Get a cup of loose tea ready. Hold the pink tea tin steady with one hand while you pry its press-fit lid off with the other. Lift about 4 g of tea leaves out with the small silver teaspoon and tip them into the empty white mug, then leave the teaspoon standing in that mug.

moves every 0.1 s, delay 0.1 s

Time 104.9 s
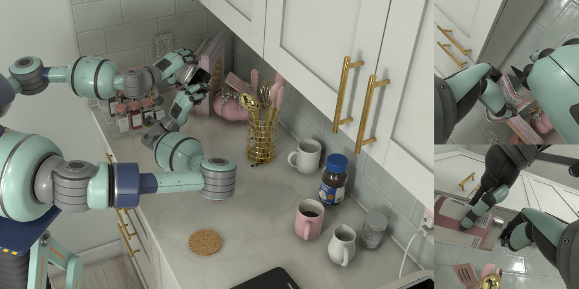C538 R493712593577496563511403479000t516540624i524551626m507554625r490544555e499724499 L476709613536567565444571458068t515492624i521409625m503409625r487409621e361696584

R515498472500504499500
R515498472500504499500
R514499473499504499500
R514498473499504499500
R514498473500504500500
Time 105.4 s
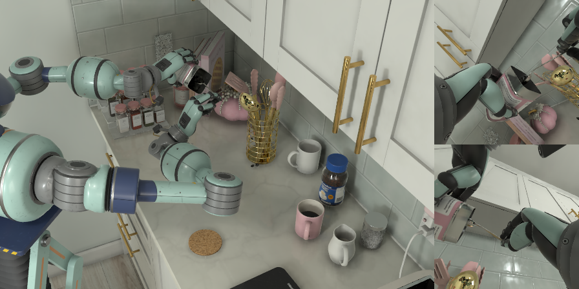C538 R501712581581495558509402480000t516540624i524552626m507554625r490544555e502722488 L476709613536567565444571458068t515492624i521409625m503409625r487409621e361696584

R512499477500504500500
R508499484
R504499491
R501499497500501500500
R499499499
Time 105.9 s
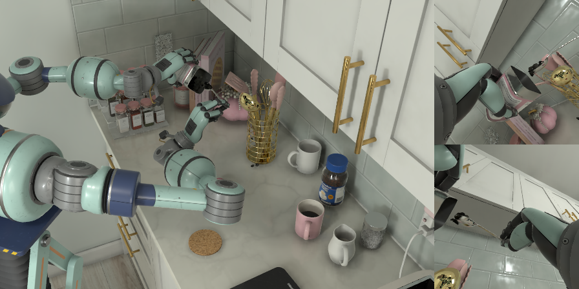C538 R505712572583495555508402480000t516540624i524552626m507554625r490544555e503720479 L476709612536567565444571458068t515492624i521409625m503409625r487409621e361696584

hold
R499499498
hold
hold
Rt503518493m498491496
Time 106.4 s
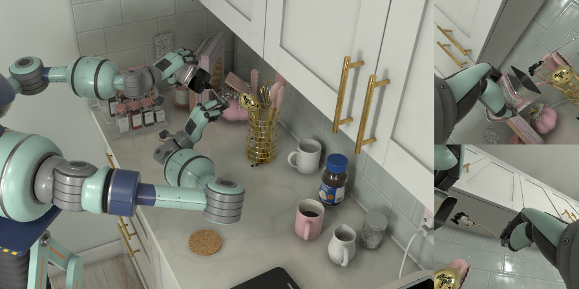C538 R505712573584495555507402480000t516540624i524552626m507554625r490544555e503720479 L476709612536567565444571458068t515492624i521409625m503409625r487409621e361696584

hold
hold
hold
hold
Rm501492496
